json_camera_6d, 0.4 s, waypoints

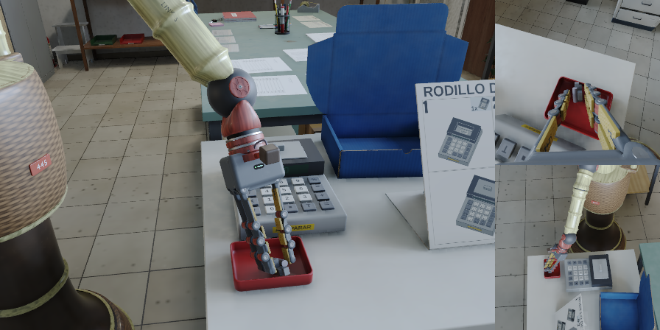R 47 149 662, 26 96 2, -88 25 -41, 32. Camera 489, -2 -88 -48
{"arm": {"position": [0.047, 0.149, 0.662], "rotation": [0.396, -0.090, -0.914, -0.880, 0.247, -0.406], "gripper": 0.032}}

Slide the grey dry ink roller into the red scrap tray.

{"arm": {"position": [0.046, 0.151, 0.663], "rotation": [0.403, -0.092, -0.911, -0.876, 0.250, -0.413], "gripper": 0.000}}
